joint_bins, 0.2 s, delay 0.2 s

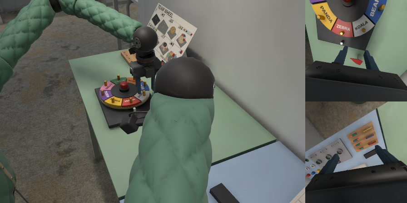R joints 119 59 -91 119 -65 103 -110, 598 -267 287, 0 0 -100, 11 99 0, 110. L joints 124 55 -118 118 107 -82 -25, 669 274 125, 0 0 -100, 99 14 0, 50. Torso joints 489. Base. Camera 474 -559 706, 20 77 -60, 97 -26 -1

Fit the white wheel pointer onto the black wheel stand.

128 128 128 128 128 128 128 255 128 119 125 123 132 132 187 115 127 128 128 128
